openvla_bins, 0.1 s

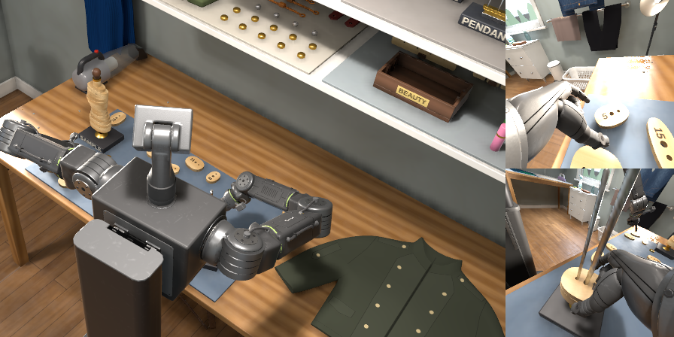R -137 194 1903, -20 93 32, -97 -23 8, 44, tips 13 1 104, 13 78 105, 6 37 62, -8 34 55, -18 33 49. L -694 -19 2106, -9 26 96, 99 9 6, 45, tips 13 1 105, 13 -78 105, 5 -36 62, -8 -34 55, -18 -33 50. Base. Camera 1596, 11 -71 -70

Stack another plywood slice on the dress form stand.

131 120 130 128 128 128 139 128 128 128 128 128 128 128 128 128 128 128 128 128 128 128 128 128 128 128 128 128 144 128 128 128 128 128 128 128 128 128 128 128 128 128 128 128 128 128 128
